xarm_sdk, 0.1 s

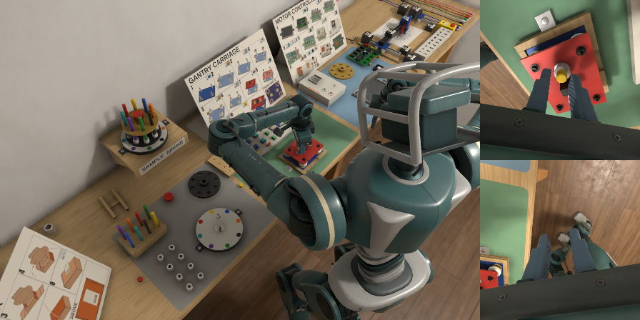R 372 -270 969, 0 0 -100, -65 -76 0, 26. L 418 15 926, -2 -13 -99, 98 -20 1, 25. Base. Camera -307 538 1946, 58 -23 -78, -37 -93 0
right.set_servo_cartesian([372.1, -270.3, 969.1, 179.9, 0.2, -40.9])
right.set_gripper_position(199)
left.set_servo_cartesian([418.5, 14.6, 926.0, 179.4, 7.3, 78.5])
left.set_gripper_position(189)
base.move(0.0, 0.0, 0.0)

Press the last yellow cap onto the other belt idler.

left.set_servo_cartesian([416.7, 39.6, 945.4, 179.3, 6.8, 78.5])
left.set_gripper_position(201)
base.move(0.0, -0.1, 0.0)
